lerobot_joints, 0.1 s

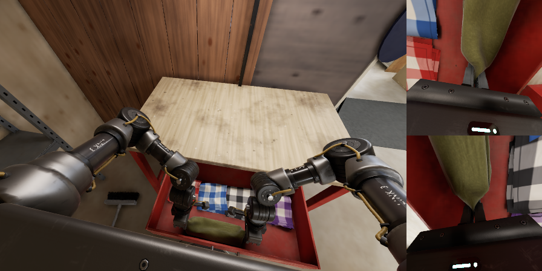R joints 68 15 -126 114 -57 -20 95, 238 -145 715, -28 0 -96, 96 1 -28, 5. L joints 68 11 -126 113 -57 -19 98, 238 118 716, -27 0 -96, -96 0 27, 5. Torso joints 766. Base. Camera 126 14 1457, 63 12 -77, 18 -98 0
{"right_j1.pos": 67.7, "right_j2.pos": 15.2, "right_j3.pos": -126.1, "right_j4.pos": 114.3, "right_j5.pos": -56.9, "right_j6.pos": -20.3, "right_j7.pos": 94.7, "right_grip.pos": 4, "left_j1.pos": 67.9, "left_j2.pos": 10.8, "left_j3.pos": -125.9, "left_j4.pos": 112.6, "left_j5.pos": -56.9, "left_j6.pos": -19.2, "left_j7.pos": 98.3, "left_grip.pos": 5, "t1.pos": 766.3, "forward.pos": 0.0, "left.pos": 0.0, "turn_left.pos": 0.0}

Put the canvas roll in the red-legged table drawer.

{"right_j1.pos": 67.7, "right_j2.pos": 15.2, "right_j3.pos": -126.1, "right_j4.pos": 114.2, "right_j5.pos": -56.8, "right_j6.pos": -20.2, "right_j7.pos": 94.6, "right_grip.pos": 0, "left_j1.pos": 67.8, "left_j2.pos": 10.9, "left_j3.pos": -125.9, "left_j4.pos": 112.4, "left_j5.pos": -56.8, "left_j6.pos": -18.9, "left_j7.pos": 97.9, "left_grip.pos": 6, "t1.pos": 766.4, "forward.pos": 0.2, "left.pos": 0.0, "turn_left.pos": 0.0}
